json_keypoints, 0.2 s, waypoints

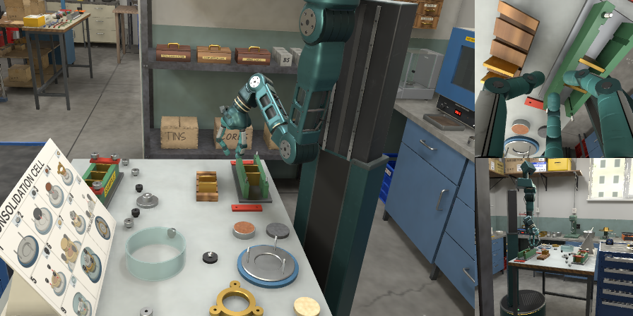R 54 -310 968, -1 1 -100, -76 65 2, 29, tips 0 -23 152, 20 12 153, -19 11 153. Base. Camera 935 611 1538, -63 -65 -42, -74 67 7
{"arm": {"points": [55.7, -311.8, 1087.6, 72.7, -326.3, 967.2, 36.0, -294.5, 968.0], "thumb": [0.0, -22.7, 152.4], "index": [20.2, 11.6, 153.0], "middle": [-18.8, 10.9, 152.7]}, "base": [0.0, 0.0, 0.000]}

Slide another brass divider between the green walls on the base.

{"arm": {"points": [107.2, -315.8, 1090.6, 128.6, -325.9, 970.5, 85.4, -304.9, 970.7], "thumb": [0.0, -23.0, 152.8], "index": [20.1, 11.3, 152.8], "middle": [-19.2, 11.0, 152.3]}, "base": [-0.1, 0.0, 0.000]}
